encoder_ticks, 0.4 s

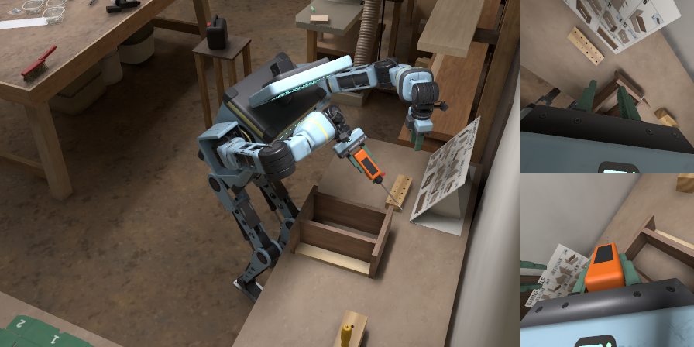R joints 146 18 -94 119 67 -90 -48, 497 -19 1121, 77 1 -64, -33 -85 -40, 42. L joints 140 21 -89 64 106 -107 -89, 586 153 1146, 1 0 -100, 70 -71 1, 38. Torso joints 398. Base. Camera 1094 -1228 2312, -49 55 -68, 77 63 -5
3713,2255,980,3400,2811,1019,1507,42,3646,2287,1036,2781,3250,832,1033,38,398,0,0,2048

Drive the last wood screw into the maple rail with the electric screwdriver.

3713,2254,980,3399,2811,1018,1507,32,3645,2289,1036,2783,3250,833,1033,38,398,-11,-62,1960
